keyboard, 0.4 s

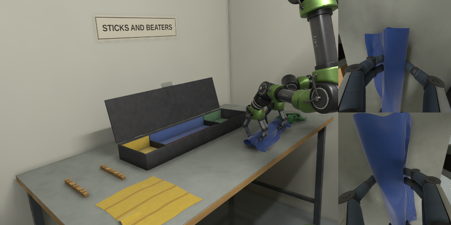R 527 446 1367, 0 100 0, 69 0 -72, 53, tips 0 -46 145, 12 23 147, -12 24 147. L 379 447 1230, 0 100 0, -69 0 72, 41, tips 0 30 145, 12 -28 147, -12 -28 147. Base. Camera 1295, -2 24 97, 100 8 0

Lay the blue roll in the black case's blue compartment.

R> a4 r22 w4 x15 L> a6 r23 w7 x15
